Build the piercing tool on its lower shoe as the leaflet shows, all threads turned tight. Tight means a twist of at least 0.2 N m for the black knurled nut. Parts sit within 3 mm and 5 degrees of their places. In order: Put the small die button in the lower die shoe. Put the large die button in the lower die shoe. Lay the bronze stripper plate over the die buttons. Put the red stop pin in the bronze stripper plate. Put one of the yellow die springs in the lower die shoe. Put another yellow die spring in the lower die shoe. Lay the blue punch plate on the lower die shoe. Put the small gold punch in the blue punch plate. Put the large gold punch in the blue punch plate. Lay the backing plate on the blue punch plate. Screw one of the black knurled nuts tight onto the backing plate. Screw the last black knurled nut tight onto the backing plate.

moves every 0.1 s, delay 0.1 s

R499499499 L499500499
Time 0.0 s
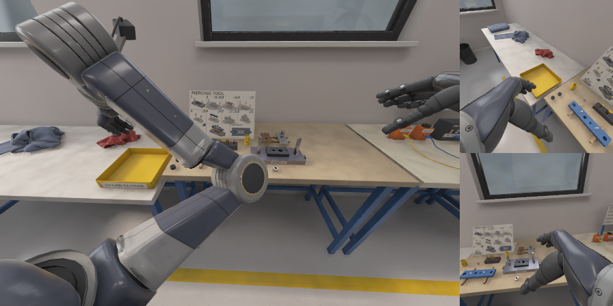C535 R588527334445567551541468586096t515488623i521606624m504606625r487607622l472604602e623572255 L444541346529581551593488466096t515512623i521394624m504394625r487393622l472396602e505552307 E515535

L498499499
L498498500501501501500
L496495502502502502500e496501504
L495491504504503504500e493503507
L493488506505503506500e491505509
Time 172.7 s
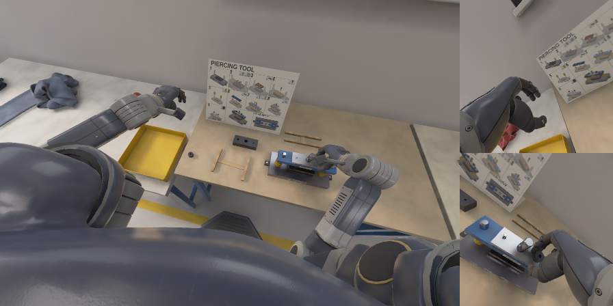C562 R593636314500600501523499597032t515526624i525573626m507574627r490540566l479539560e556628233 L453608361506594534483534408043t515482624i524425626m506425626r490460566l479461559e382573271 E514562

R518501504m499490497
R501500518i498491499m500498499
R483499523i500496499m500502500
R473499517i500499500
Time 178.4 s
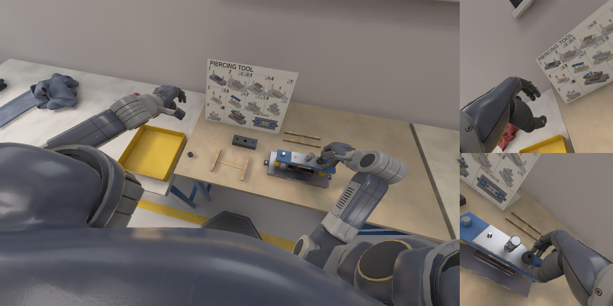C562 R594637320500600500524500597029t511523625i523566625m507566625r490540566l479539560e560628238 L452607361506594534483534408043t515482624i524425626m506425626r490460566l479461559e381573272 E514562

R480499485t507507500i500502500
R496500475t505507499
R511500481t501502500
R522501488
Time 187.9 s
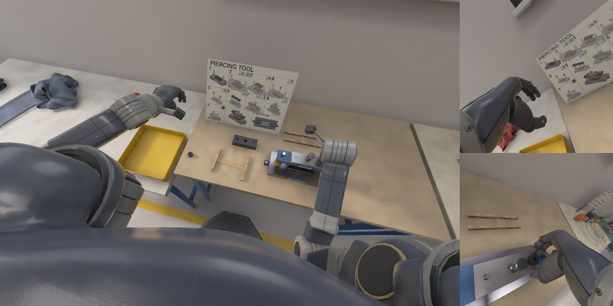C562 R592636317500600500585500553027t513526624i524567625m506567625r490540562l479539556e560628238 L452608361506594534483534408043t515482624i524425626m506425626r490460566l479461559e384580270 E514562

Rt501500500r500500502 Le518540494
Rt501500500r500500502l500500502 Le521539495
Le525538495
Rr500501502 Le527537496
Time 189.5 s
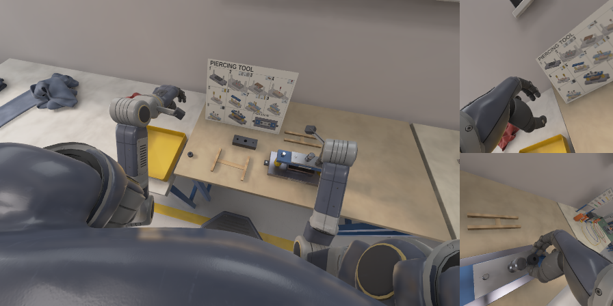C562 R592636317500600500585500553027t515526624i524568625m506568626r491540566l479539560e560628238 L452608361506594534482534408043t515482624i524424626m506425626r490460566l479461559e432625268 E514562

R503472501502492496500 L498524486496514501500e517506484
R505472501504486495500 L498527483495518501500e510504487
R507475502506482494500 L498526484494521502500e502501494
R508477503507480493500 L498524485494522503500e494499499
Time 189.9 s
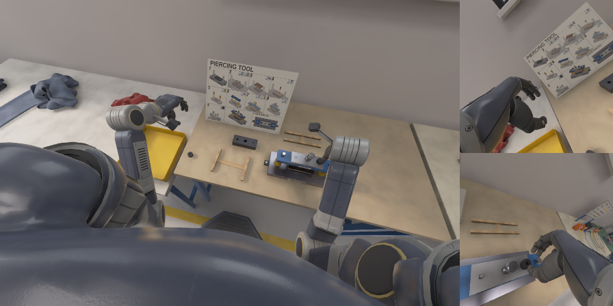C562 R594625318505600505575492566027t515526624i524568625m506568626r491540566l479539560e562627240 L452618355511596525461528412046t515484624i524423626m506423626r490460566l479461559e438626262 E514562

R508479503508480493500 L498523486494522504500
R508481503508481494500 L499523487494522504500
R509481503508481495500 L500522487495522505500
R510480504508481495500 L500522487495521505500
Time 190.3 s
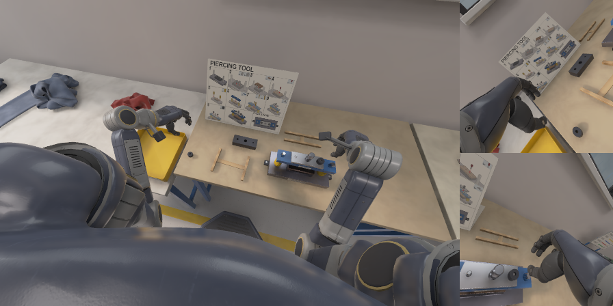C562 R598616321511598519551478583027t515526624i524568625m506568626r491540566l479539560e561628239 L452629349512598513433517428046t515484624i524423626m506423626r490460566l479461559e433625263 E514562

R510481503508484496500 L500523487496521505500
R508485502506489498500 L500525486497522506500
R506490502503493499500 L499527486498522506500
R504493501502495500500 L500530488497520506500
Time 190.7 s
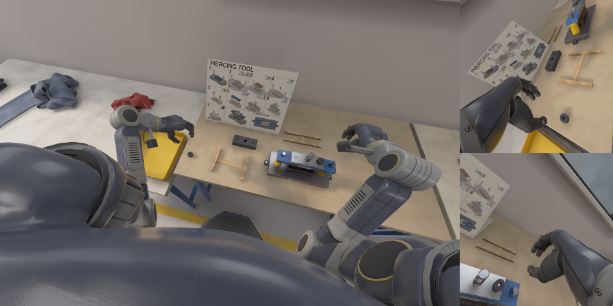C562 R602609323511595531531468589027t515526624i524568625m506568626r491540566l479539560e565627241 L451639343506600504412507453046t515484624i524423626m506423626r490460566l479461559e430624264 E514562

R502495500 L500530491497516505500e493497501
R501497499501499500500 L500526495498510503500
L499519498499505502500
L500512498
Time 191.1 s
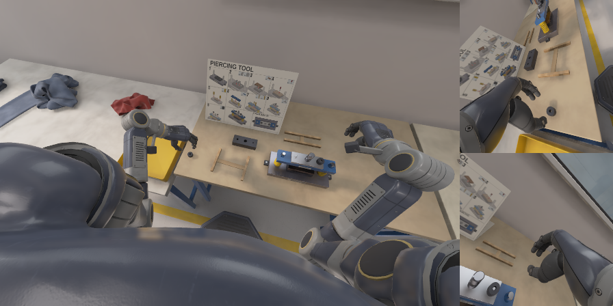C562 R603607324510594533528466590027t515526624i524568625m506568626r491540566l479539560e566627241 L451652340501600500404501472046t515484624i524423626m506423626r490460566l479461559e429624264 E514562

L500506499
hold
hold
hold
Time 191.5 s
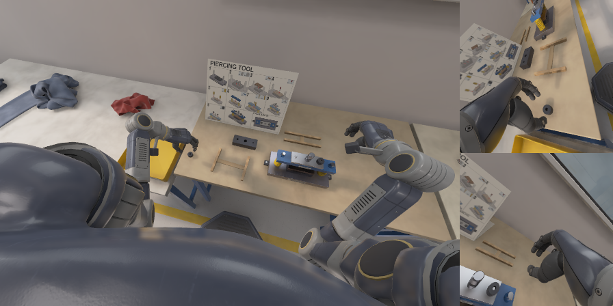C562 R603607324510594533528466590027t515526624i524568625m506568626r491540566l479539560e566627241 L451654340500600500404500473046t515484624i524423626m506423626r490460566l479461559e430624264 E514562

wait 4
L499509499t500494500i500505500m500506500
L499519499
L500523499500499500500i500506500m500506500
L500522500t500496500i500506500m500506500
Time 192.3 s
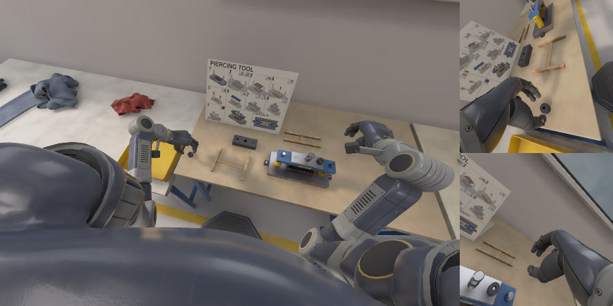C562 R603607324510594533528466590027t515526624i524568625m506568626r491540566l479539560e566627241 L451661340500600500404500472036t515479624i524428626m506429626r490460566l479461559e432625263 E514562

L500518499t500496500i500506500m500506500
L500512499t500496500i500506500m500506500
L500506499t500496500i500506500m500506500
Lt500496500i500506500m500506500
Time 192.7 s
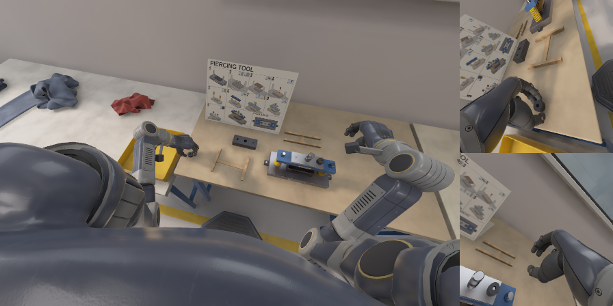C562 R603607324510594533528466590027t515526624i524568625m506568626r491540566l479539560e566627241 L451667340500600500404500472024t515475624i524435626m506436626r490460566l479461559e434625262 E514562

Lt500495500i500506500m500506500
Lt500500499m500501500
Lt500495499i499502499m500502498
Lt501490497i499503498m500504497r500499498l500499498
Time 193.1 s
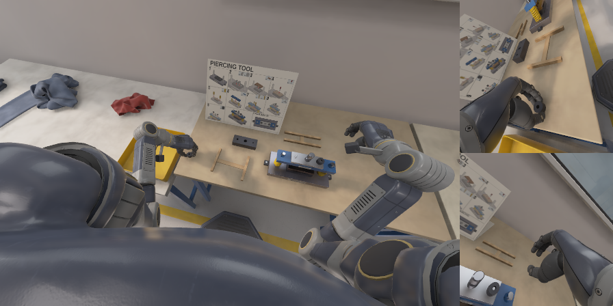C562 R603607324510594533528466590027t515526624i524568625m506568626r491540566l479539560e566627241 L451667340500600500404500472021t515474624i524439626m506439626r490460566l479461559e434625262 E514562

Lt501486497i499504498m500505497r500500497l501500497
Lt501488497i499505498m500505498r500500497l501499497
Li499506498r500500497l501499498
Lm500506498r500500497l500500498
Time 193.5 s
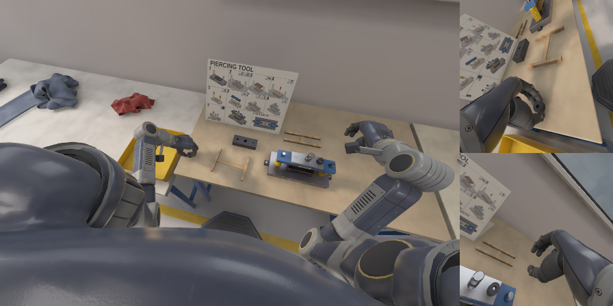C562 R603607324510594533528466590027t515526624i524568625m506568626r491540566l479539560e566627241 L451667340500600500404500472019t515472624i524438625m506439625r490460562l479460556e434625262 E514562

Lr500500497l500500498
Le506502502
Lr500499497l500499498e513503504
Le516503504
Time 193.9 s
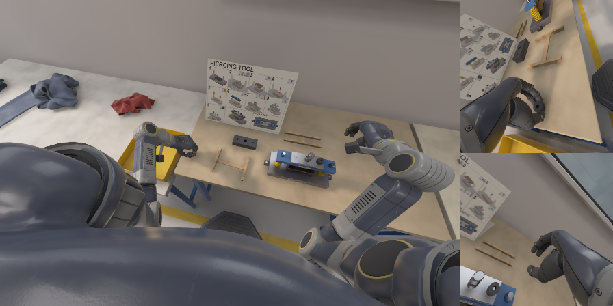C562 R603607324510594533528466590027t515526624i524568625m506568626r491540566l479539560e566627241 L451667340500600500404500472018t515472624i524439625m506439625r490460559l479460554e437626263 E514562

Le515502504
L500499499r500499498l500499498e513502504
Le511502504
Le510502504
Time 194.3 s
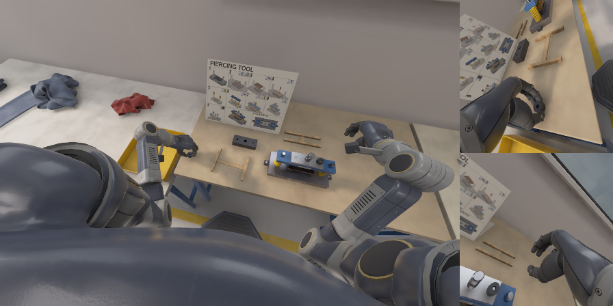C562 R603607324510594533528466590027t515526624i524568625m506568626r491540566l479539560e566627241 L451667340500600500404500472018t515472624i524439625m506439625r490458557l478458551e443627264 E514562

Lr499499499e509501504
Le509500504
hold
Le508501504
